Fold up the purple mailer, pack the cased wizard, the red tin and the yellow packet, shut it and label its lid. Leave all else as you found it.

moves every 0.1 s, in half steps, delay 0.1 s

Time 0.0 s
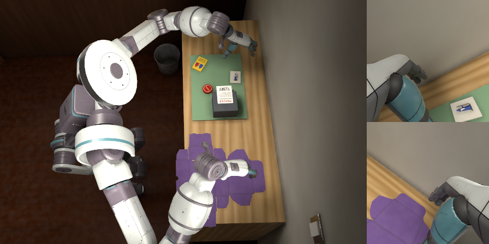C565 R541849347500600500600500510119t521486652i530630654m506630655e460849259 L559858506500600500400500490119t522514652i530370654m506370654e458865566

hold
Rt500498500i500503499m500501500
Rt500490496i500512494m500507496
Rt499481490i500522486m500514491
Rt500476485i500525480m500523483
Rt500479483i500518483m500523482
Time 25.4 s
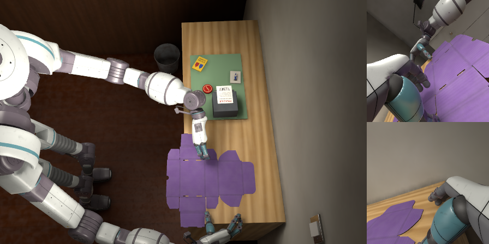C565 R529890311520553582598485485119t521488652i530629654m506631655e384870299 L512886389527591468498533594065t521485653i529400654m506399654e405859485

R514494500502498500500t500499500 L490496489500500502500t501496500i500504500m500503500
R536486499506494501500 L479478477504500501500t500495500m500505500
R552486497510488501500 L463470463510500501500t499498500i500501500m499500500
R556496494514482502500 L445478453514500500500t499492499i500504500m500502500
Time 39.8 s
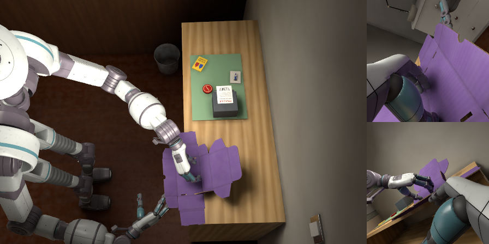C565 R451900337514521597595468493119t522486652i527626654m506631655e312880308 L500889365555584499491507599055t520480653i530405654m506404655e400865476

R517460508497510523500i504507498
R523462509497510525500i505507498 Lt509502502
R525464509497510525500i505507498
R527466508500512526500i505507498
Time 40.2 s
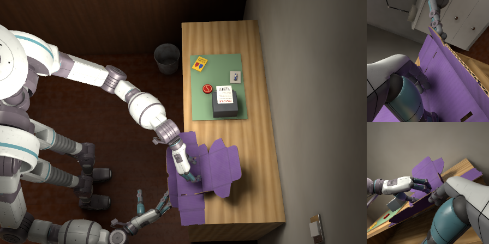C565 R453891338516528595598486487119t522486652i529628654m506631655e308874296 L500889365555584499491507599054t520479653i530405655m506404655e400865476

R530468510500512528500 Lt509503501
R534472509502512530500i503507498 Li503497501
R538474509505512534500
R540480511507512535500i501506498
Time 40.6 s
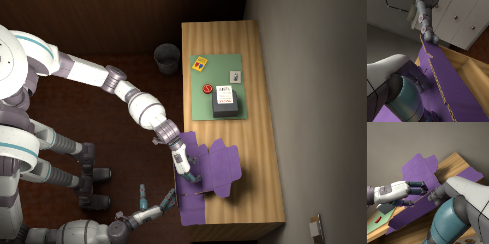C565 R458885340518531593598504480119t522486652i531629654m506630655e310870286 L500889365555584500491507599054t520479654i530405655m506404655e400865476

R538484509507512535500e541494474 Lt509504500
R527494504505508524500m500501499e527498488
Ri499503499e511500494
Ri499502499 Li502497500
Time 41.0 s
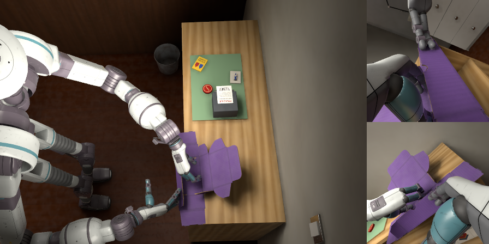C565 R464881342518531593593526473119t522486652i532632653m506629655e317868280 L500889365555584499491507599054t520479653i530405655m506404655e400865476

R504508497500500498500
R491514495496496488500i498501499
R479522493495490476500m500503500
R470530488496488468500i499500500
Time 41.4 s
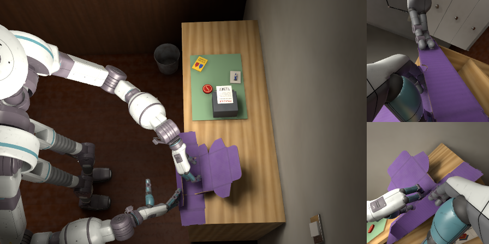C565 R463881342519531593594523474119t522486652i531632653m505629654e316868280 L500889365555584499491507599055t520479653i530405655m506404655e400865476

R470534486495488466500i499498501
R472538486498488468500i499498501 Lt509504501
R474540487498488468500i499500500m500499500
R478546489500488468500i500500499
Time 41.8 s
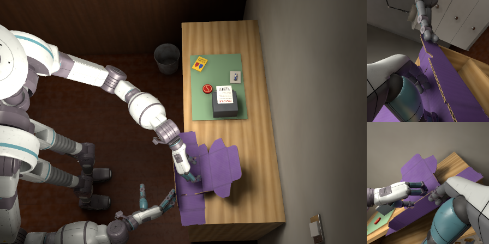C565 R456886340518530594598500481119t522486652i530629653m506631654e308868283 L500889365555584499491507599055t520479653i530405654m506404655e400865476

R482548486502486467500i500499500 Li502496501
R491540477500486474500i501500500
R499530464497484480500i500499501
R508520453494484485500i500501500 Lt509505501
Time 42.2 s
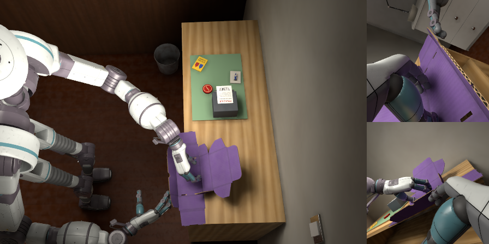C565 R452894337516527595597478490119t522486652i529629653m506631654e308875297 L500889365555584499491507599054t520479653i530404655m506404655e400865476

R510516444494484487500i500501500
R510514444492484489500
R511510446493486491500
R509508464495490495500
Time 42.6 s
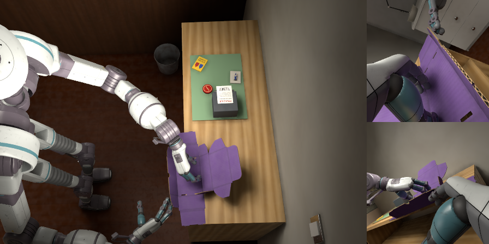C565 R452896327509529595594467502119t522486652i530630653m506631654e316876294 L500889365555584499491507599055t520479653i530405655m506404655e400865476

hold
hold
Li503496500
hold
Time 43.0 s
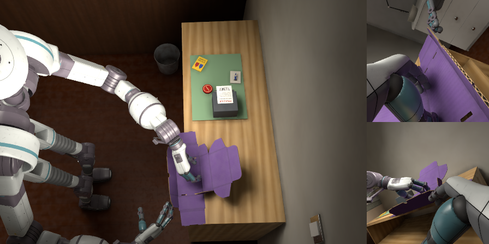C565 R452897322505531595593464506119t522486652i530630653m506631654e319875291 L500889365555584499491507599055t520479653i530405655m506404655e400865476

R514500496500500500500 Li503496500
R531494492499498496500
R543484492499496494500
R546478498500494498500 Li502496501
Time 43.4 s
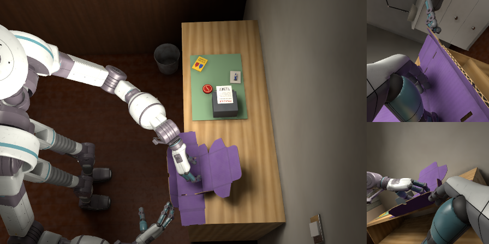C565 R454896322505531595593463507119t522486652i530630653m506631654e322875291 L500889365555584499491507599055t520479653i530404654m506404655e400865476

R542476508500492500500
R539476519500490500500
R532480530500488500500 Lt509505502
R526486541500488500500e533496491
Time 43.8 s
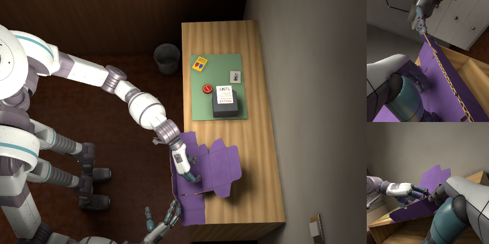C565 R462891323501531595592462512119t522486652i529629654m506630654e331875288 L500889365555584499491507599055t520479653i530405654m506404655e400865476

R514496544500488500500
R503506548500486502500i501502499 Lt509506501
R490514548500488502500
R482522547498490500500i502499500 Li502494501
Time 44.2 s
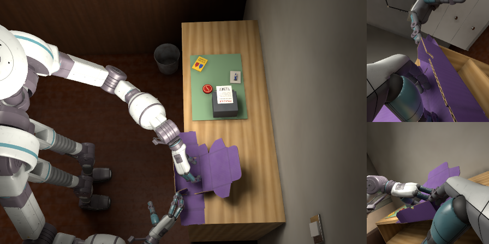C565 R464889330493530595590462519119t522486652i529631653m505630654e336875288 L500889364555584499491507599055t520481654i530406654m506404655e400864476

R482522531498494500500i501499501 Lt509504500i502494501
hold
hold
Ri499499500 Li502494501
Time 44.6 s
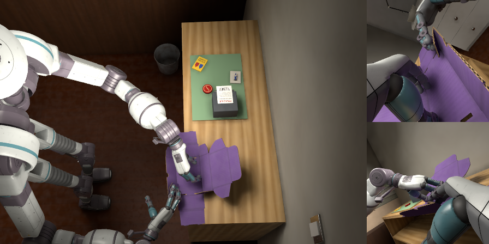C565 R460892337489531594590462523119t522486652i531631653m506631654e335876290 L500889365555584499491507599055t520480653i530405655m506404655e400864476

R513498488500502502500
R528486468500504502500m500499500
R532484441500508500500 Lt510504501
R521496418500514502500
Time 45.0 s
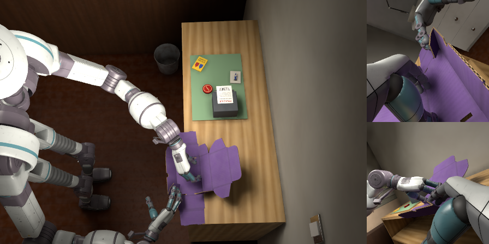C565 R462890335490531595590462522119t522486652i530630653m506631654e336875289 L500889365555584498492508599055t519480653i530405655m506404655e400864476

R514510409501514508500t500497499i500503499m500502499
R524518410500510514500m500503499
R553514432501504520500t500496498i500504498m500504498
R582510466501502522500t500497498i500503498m500504498 Li502493500
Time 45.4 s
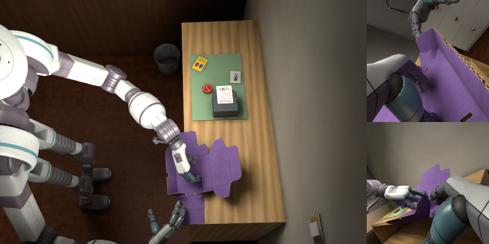C565 R467890316496530595594468514119t522484651i530632652m506633653e340872282 L500889365555584498492508599055t519480653i530405655m506404655e400864477

R603502498499500522500t499497498i500502499m500502499e592480477
R612498509499502522500t500496497i500504497m500504497e600478482
R614496508499502522500t500498499i500502499m500502499
R615498510499502522500t500495497i500505497m500505497
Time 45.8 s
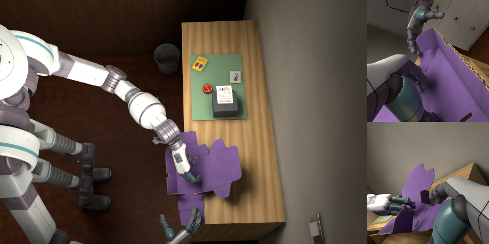C565 R484890314492529595597481514119t521480649i530635651m506636651e355868279 L500889365555584499491507599055t520480653i530404654m506404655e400865476

R606498520499502520500t500498499i500502499m500502499 Lt511504500
R588500538498502518500t500495497i500505497m500505497
R563502558498498516500t500498499i500502499m500502499
R539504575499490510500t499497498i500504498m500503498 Li502493502
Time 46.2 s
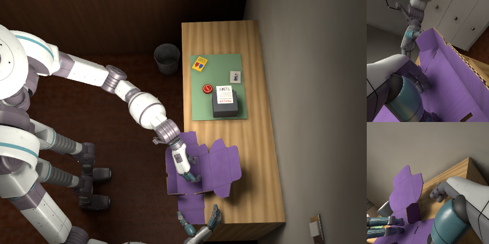C565 R505889320488527596599496514119t521476646i530640647m506641648e378863282 L500889365555584498492507599056t520480652i530404654m506404655e400865477

R517506578499484504500
R499508565500478500500t498498499 Lt511504502
R477506539499478496500t501499499i500500499
R454508516499484494500 Lt511504502
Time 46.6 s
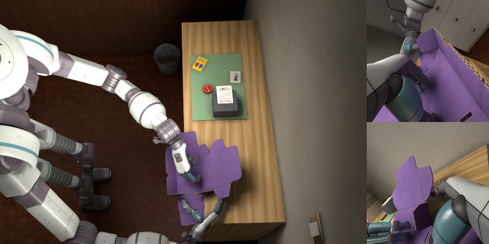C565 R507889333477527594597499524119t520474645i530643646m506643647e384863286 L500889365555584497492508599055t520480653i530405655m506404655e400864477

R440508504501494492500e441516482
R440508504503504492500
R453510513505514491500 Li503493500
R471510522507526495500 Lt512504500
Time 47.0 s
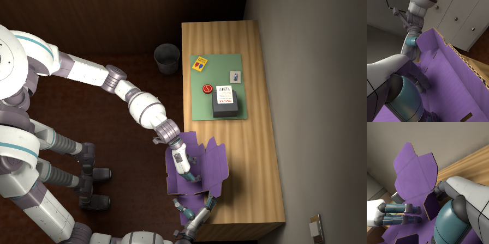C565 R496889336474528592595493529119t522474644i530644645m506643647e375866284 L500889365555584498492508599055t520480654i530405655m506404655e400865477

R485504524507530505500 Li503492500
R495496525504526518500
R500490518502518518500i500497502
Li502493501
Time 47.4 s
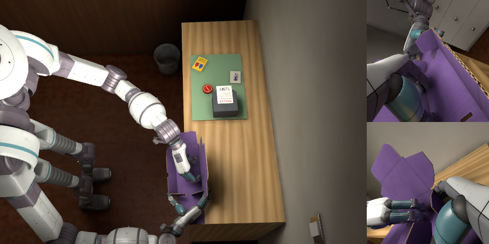C565 R492889340490525596599495511119t521473644i530644644m506643647e359871285 L500889365555584498492507599055t520480653i530404654m506404655e400865476

R505502503501502504500
hold
Ri501497502 Lt512503501
hold
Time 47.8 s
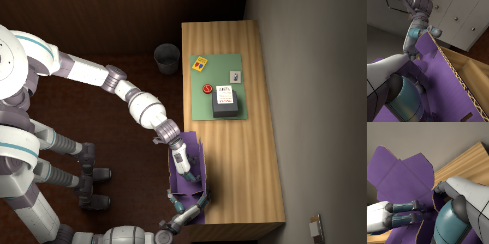C565 R492888341493524597600499507119t521473644i529644645m506643647e357871284 L500889365555584498492508599055t520480653i530404654m506404655e400865477

Rm500497501
R506504501500500502500i500498501m500494504
R506504501501500504500m500491506
R508502499m500489506
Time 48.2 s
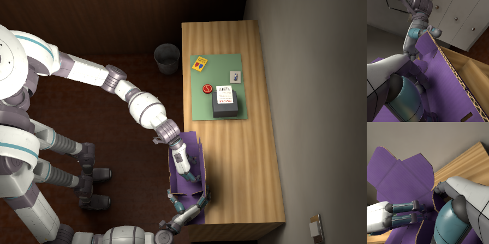C565 R492888341494524597600500507119t521473644i530644646m506641648e357871284 L500889365555584498492507599055t520480653i530404654m506404655e400864477

R510502497501500504500m500489504 Li501493501
R510502497t500504502i500495502m500500499
R508502497501502504500t500510504i500492503m501499499
R507502495501502504500t501515505i500489504m501497499
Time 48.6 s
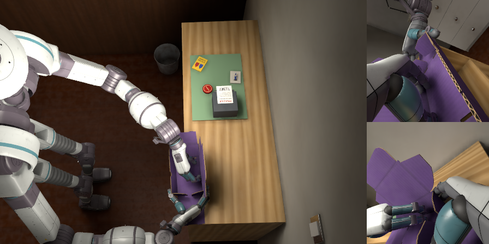C565 R492887341494523597600501506119t521474644i529642647m505634653e358871284 L500889365555584498492507599055t520480653i530404655m506404655e400864477

R507502495501502504500m500495500
R509502495501500504500t501509503i500493503m500493501
R507504495501502504500i500495502m500494502
R507502495501502504500i500495502m500494502 Lt513503502
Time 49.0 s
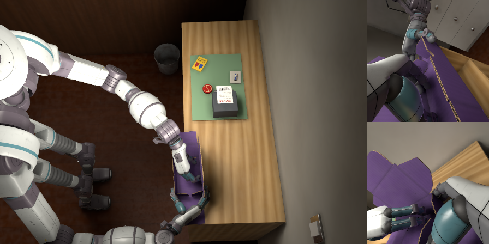C565 R493887340494523597600503506119t521486649i529633650m506631652e358870283 L500889365555584498492507599055t520480653i530404655m506404655e401864477

R507502495t501505502i500496502m500494502 Li502493501
Ri500496502m500493502
R505504495t502507502i500495502m500492502 Lt513504501
Rt502507502i500495502
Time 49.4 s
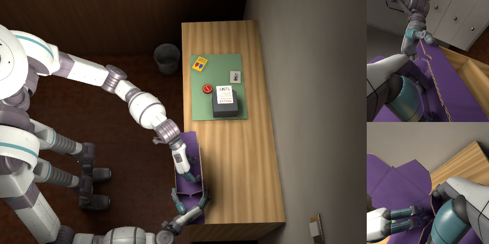C565 R494886340494523597600505505119t520488650i529629652m506628654e358870282 L500889365555584499492507599055t520479654i530404655m506404655e401864476

Rt502509504i500492504m500489501
Rt502509503i500492504 Lt513504500m499500499
hold
R502508500i500488503 L494520513498500514500
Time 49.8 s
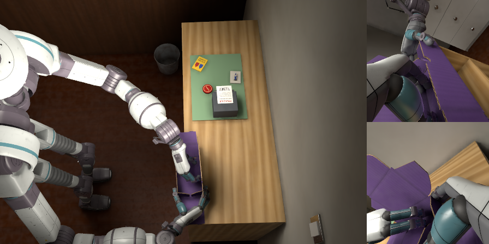C565 R494886339494523597600505505118t521490652i529631653m506626655e359870282 L500889365555584499492507599055t520480654i530404655m506404654e401864476

R500510502m499492500 L478488529500502528500
Rt501511503i499490503m499493500 L466462543497500537500t512505500e512482529
R498508500i499494502 L463446554492494533500t503501500i500498499m500499501
R498508500t499510502i499496501m499495500 L466456561486486528500t493491499i499504499m500501500
